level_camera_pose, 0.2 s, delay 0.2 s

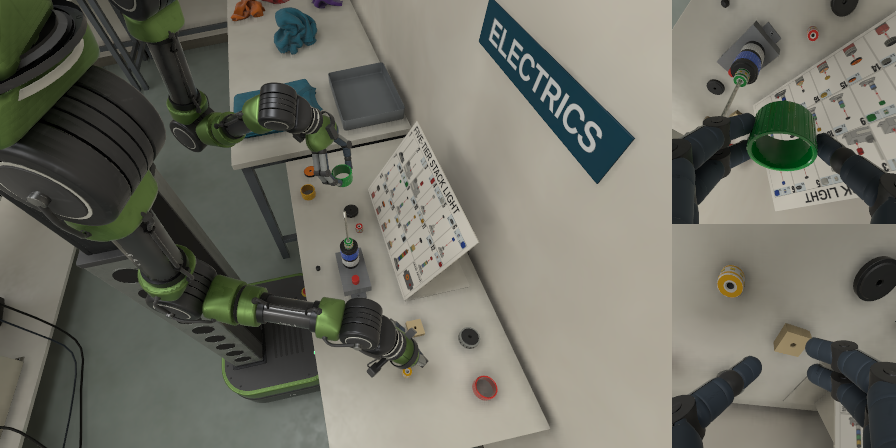R 87 845 225, 23 92 33, -68 -9 73, 34, tips 0 -26 145, 12 25 147, -12 25 147. L -47 636 581, 32 91 -25, 55 3 83, 43, tips 0 31 145, 12 -30 147, -12 -30 146. Base. Camera 947, -8 83 56, 100 9 0
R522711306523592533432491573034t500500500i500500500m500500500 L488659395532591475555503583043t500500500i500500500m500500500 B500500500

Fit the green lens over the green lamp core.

R519720291528589536432492573034 L489656373528591471564504577029t500492498i500507498m500508498
